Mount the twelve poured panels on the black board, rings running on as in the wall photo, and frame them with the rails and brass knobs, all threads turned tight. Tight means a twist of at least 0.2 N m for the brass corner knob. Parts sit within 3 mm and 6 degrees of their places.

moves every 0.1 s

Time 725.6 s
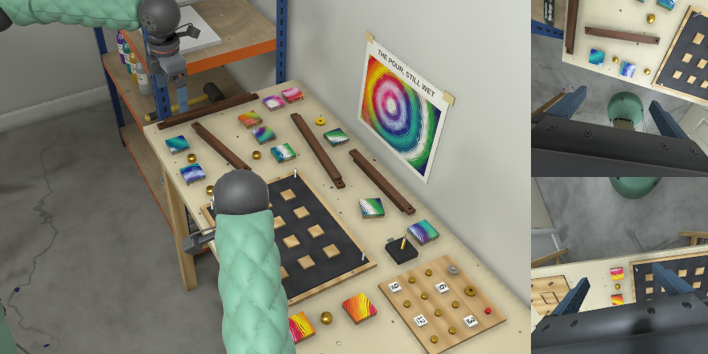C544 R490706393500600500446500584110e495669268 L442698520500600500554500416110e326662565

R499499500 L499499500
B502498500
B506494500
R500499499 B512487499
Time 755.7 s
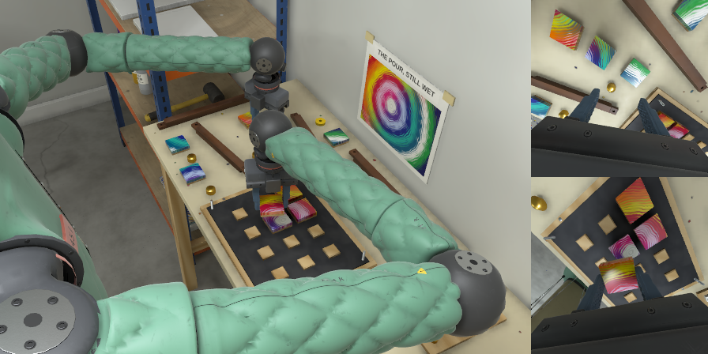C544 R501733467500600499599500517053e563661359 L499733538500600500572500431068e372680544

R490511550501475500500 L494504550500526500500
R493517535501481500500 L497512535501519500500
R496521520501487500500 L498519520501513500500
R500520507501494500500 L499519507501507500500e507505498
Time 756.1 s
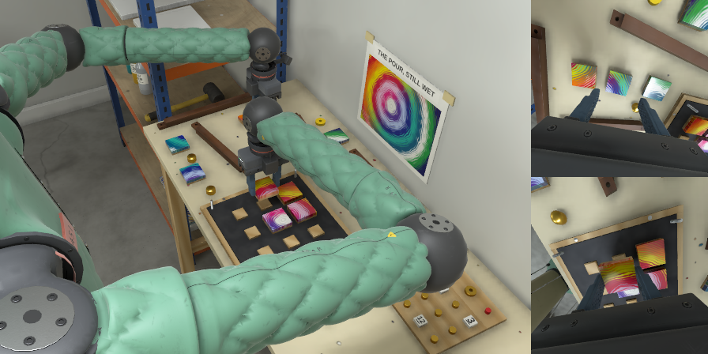C544 R497740484500600500589500545053e556663374 L497739555500600499548499412068e371678545

R500516501 L500515500
R500511498 L500509498
R499508498 L499507498
hold
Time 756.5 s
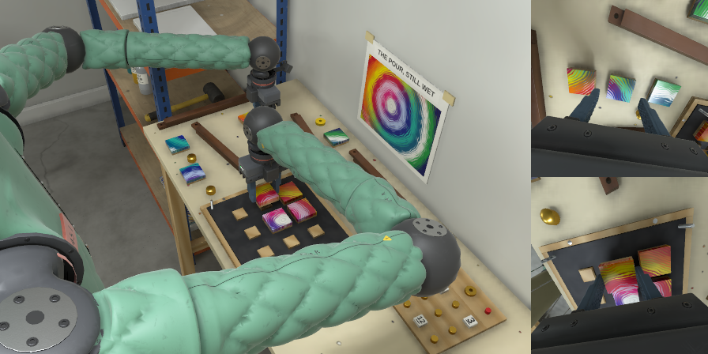C544 R497746485500600500588500547053e555666375 L497745556500600500546500411068e371679544

hold
L500498499
hold
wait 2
R500498498 L500498498
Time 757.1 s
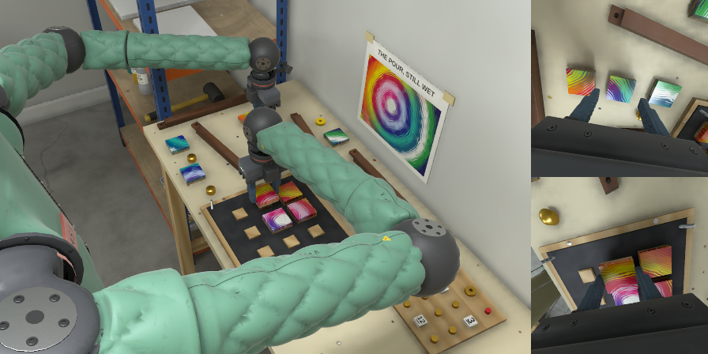C544 R497747485500600500589500547053e555666375 L497745556500600500546500411068e371679544

R501498497 L500497497
hold
hold
hold
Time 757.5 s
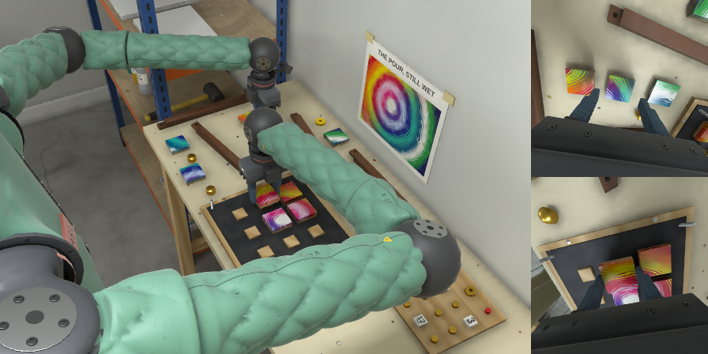C544 R498747485500600500589500547053e555666375 L497745555500600500546500411068e371679544

R499504499500499500500 L500508498
R500509498 L500518497
R500511498 L499521497
R500510499 L499519498
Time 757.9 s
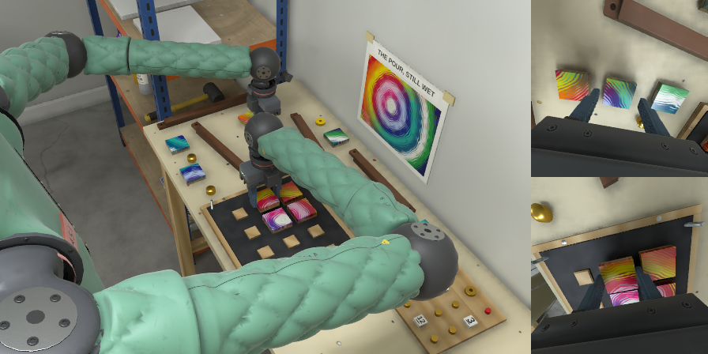C544 R498751485500600500588500547053e555668375 L497752555500600500546500411068e371681543

R499507499 L499514499
R499504498500500500510 L500509499500500500460
R499502498500500500505 L500503499500500500460
L500500499500500500460
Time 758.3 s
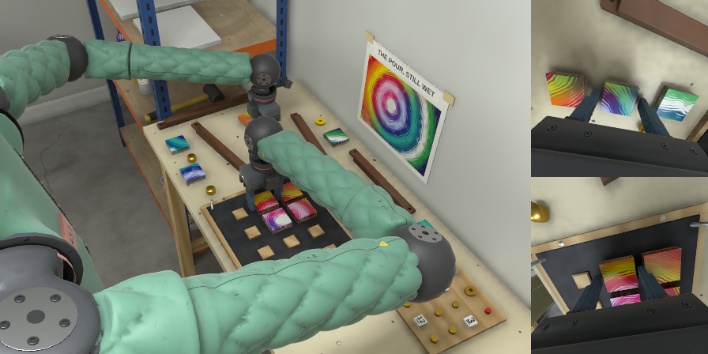C544 R498753484500600500588500547063e554669375 L497756555500600500546500411057e372683542

hold
L499498498500500500490
L499498498500500500490
R500496499 L499496499501500500490
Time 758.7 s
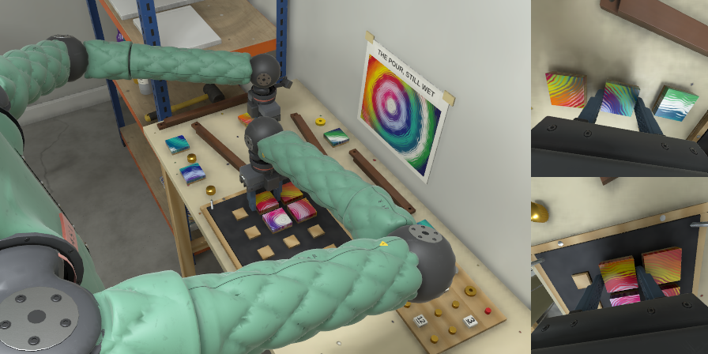C544 R498753485500600500588500547058e554670375 L497756555500600500546500411053e372683543

R500486499 L500487499
R501474498500499500500 L500475498
R506463497500496500500 L502463492
R515459495500492500500 L504456484500499500500
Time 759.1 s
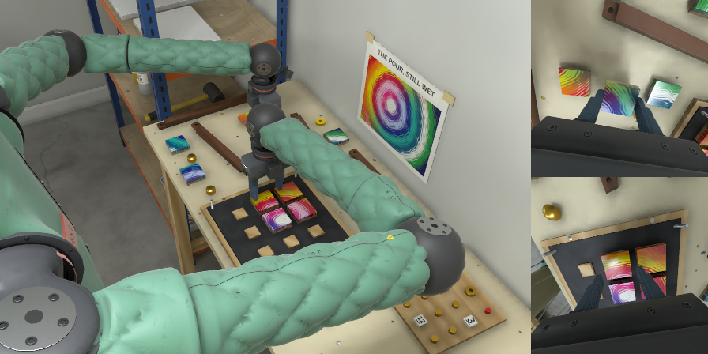C544 R500741484500600500586500551058e556664374 L498745553500600500546501411053e371680544

R529465491500487500500 L509458470e514494503
R543476489500483500510e513479483 L514465457
R556487486500478500500 L519477446
R559495485500474500500 L520490442499500500500
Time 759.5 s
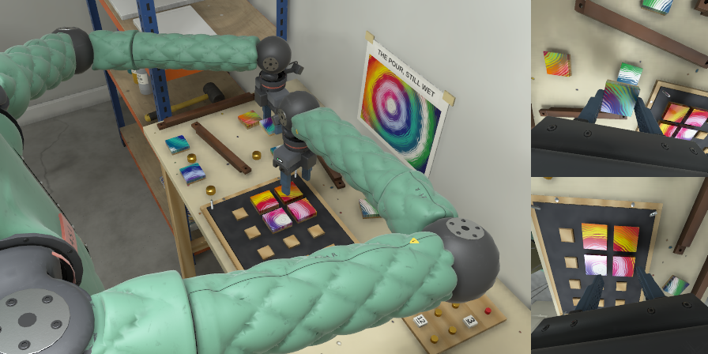C544 R520733479500600500568500573058e563654365 L504733534500600501547501412053e377679544

R561499485500471500500 L520497440
R561498485500469500500 L519498440
R560498485500468500500 L518498439
R560498485500469500500 L518498440e538516488
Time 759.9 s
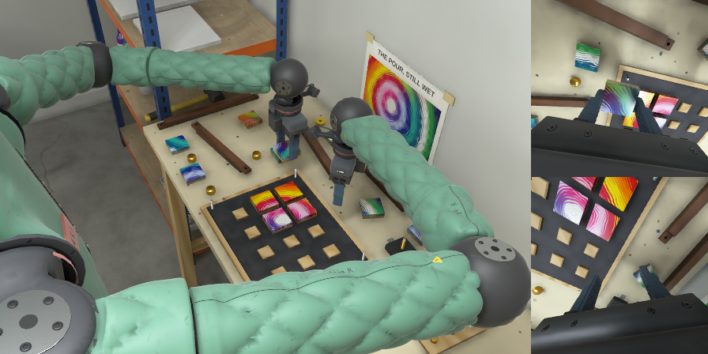C544 R546733474499600500528501596068e568650353 L513733508500600500547500412053e389686541

R562498484501468500500 L519498439e541516486
R561498484501468499500 L520498439e542517484
R562499484500469499500 L520499438
R559499485500472500500 L519499441
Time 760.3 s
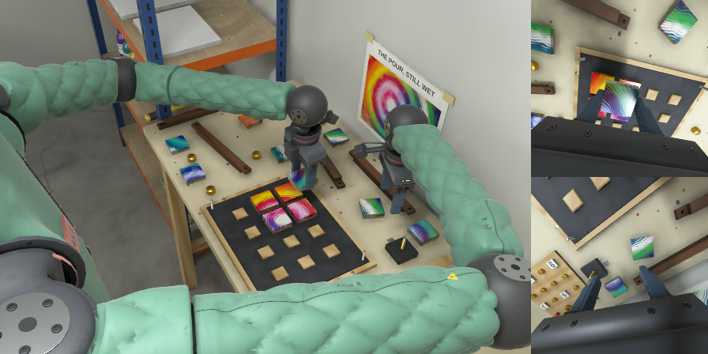C544 R573733467500600500483500598068e570647344 L522733482500600500547500412053e405693534

R556502486500476500500 L517504445
R549506487500480499500 L516510451
R533514491500485499500 L511517465
R521520494500489499500 L506522477
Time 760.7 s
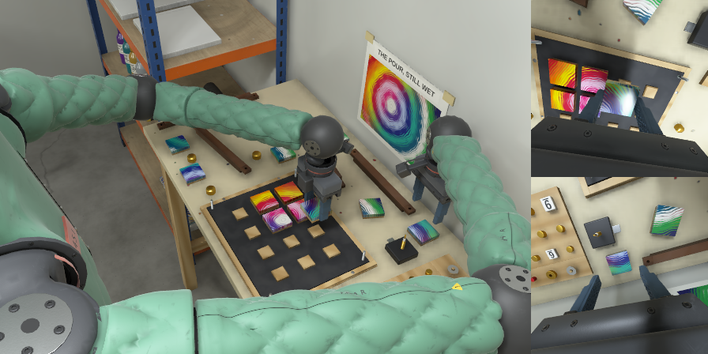C544 R592738463499600500457500590068e571649341 L528739464500600500547500412053e418700526

R509520498500494500500 L502520490
R502515500 L500516497
R498511500 L499511500
R498507499 L498507500
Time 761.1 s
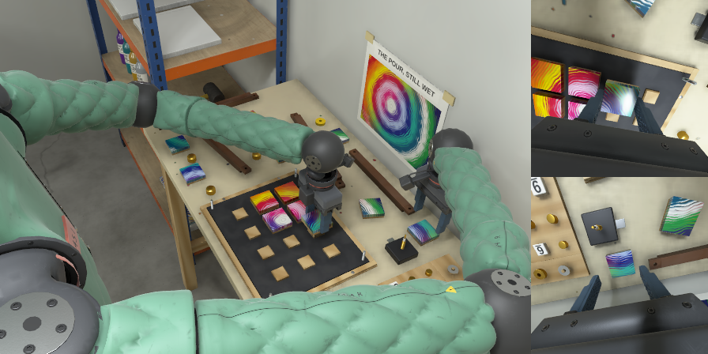C544 R594745463499600500454500589068e570653343 L528746463500600500547500412053e419704523

L499502499
hold
hold
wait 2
L499499500
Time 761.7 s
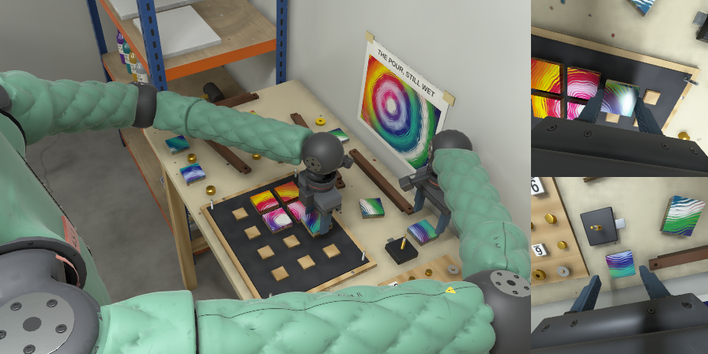C544 R594745463499600500454500589068e570653343 L528746463500600500547500412053e418704523

R498498500
L499499500
hold
hold
hold
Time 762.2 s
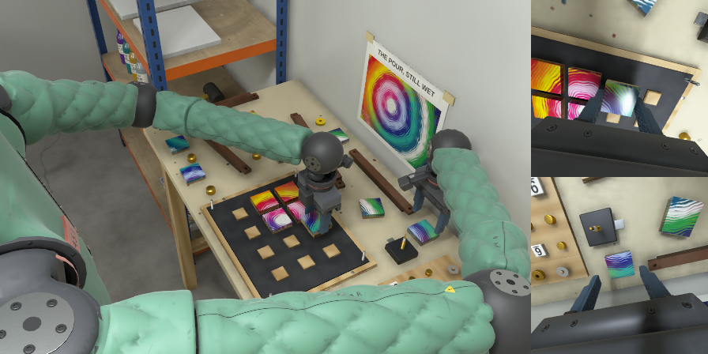C544 R593745463499600500454500589068e570653343 L528746463500600500547500412053e418704523

R499508500 L499504499
R498518501 L500509499e503501498
R497522500 L500511499
R499519499 L500509500
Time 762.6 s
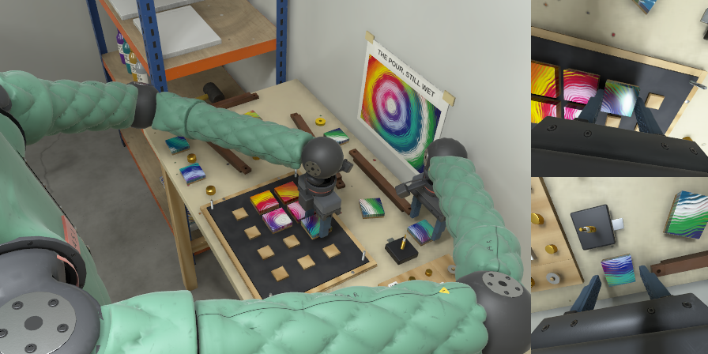C544 R593753463499600500454500589068e569657345 L528750463500600500547500412053e418705523

R499515499 L499508499
R499508499501500499460 L499504499500501500510
R499503499500500499460 L499502499501501500505
R499500499500500500460 L499500499501500500500
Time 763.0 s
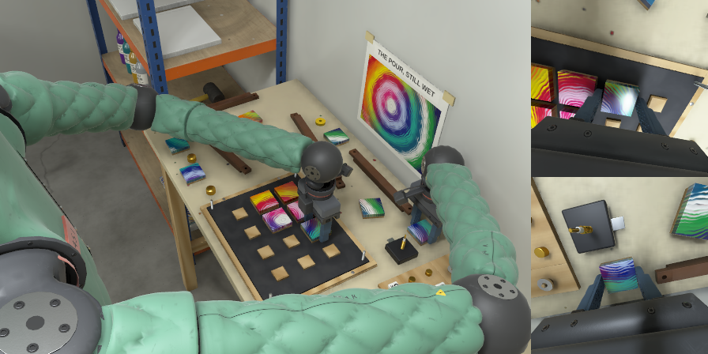C544 R593757463500600500454500589053e568659345 L528753463500600500546500411058e417706523

R499499499500500500460
R500497499500500500490 L500496500
R500488499500500500490 L500486499
R498476499500501500490 L499474500
